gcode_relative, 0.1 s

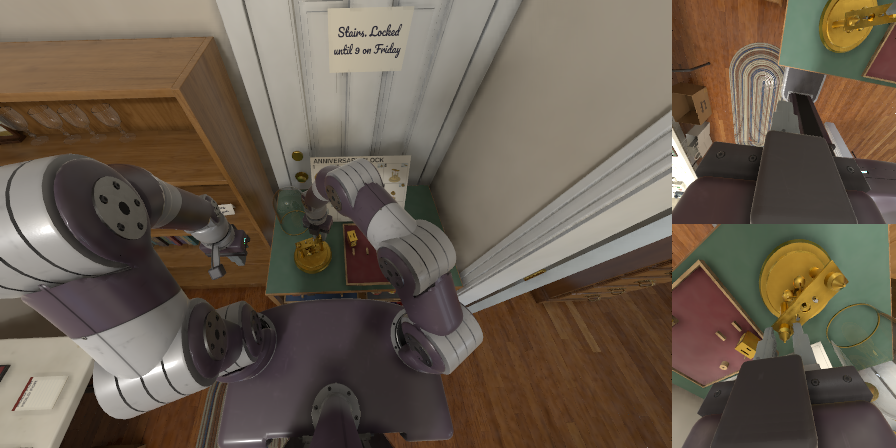R 447 33 152, 0 0 -100, 33 94 0, 26. L 280 240 325, 1 0 -100, 0 -100 0, 0. Base. Camera 20 -23 902, 54 -1 -84, -3 -100 -1

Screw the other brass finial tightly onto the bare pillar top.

T1 G91 G1 X0.1 Y0.4 Z-0.2 A0.0 B0.1 C3.5 S26.5
T2 G91 G1 X0.0 Y0.0 Z0.0 A0.0 B0.0 C0.0 S0.1
